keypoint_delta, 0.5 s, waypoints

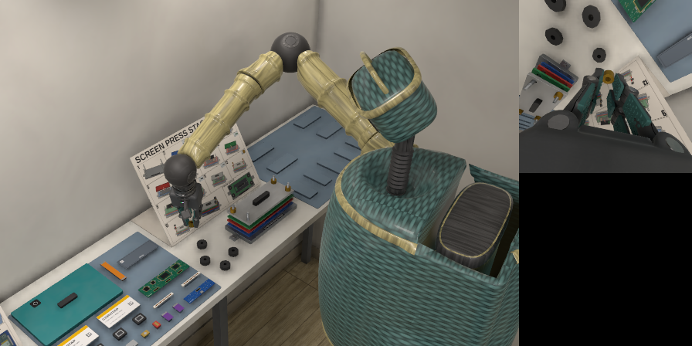R -186 1191 1397, 6 95 30, -98 -1 22, 18. Base. Camera 1306, 1 59 81, 100 -1 0

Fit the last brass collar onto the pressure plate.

R622479546514499481543500496 B500500500
